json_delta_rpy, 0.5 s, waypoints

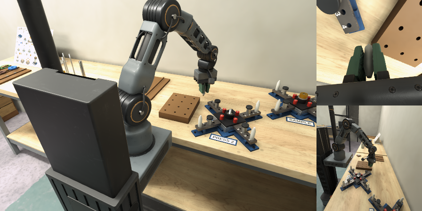R 480 -147 960, 0 1 -100, -65 76 1, 15. Base. Camera -430 -374 1465, 74 40 -54, 45 -89 -5

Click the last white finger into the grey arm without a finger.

{"arm": {"position": {"x": -3.4, "y": -46.9, "z": -13.0}, "rotation": {"roll": -0.2, "pitch": 0.2, "yaw": 0.0}, "grip": 0.09}}
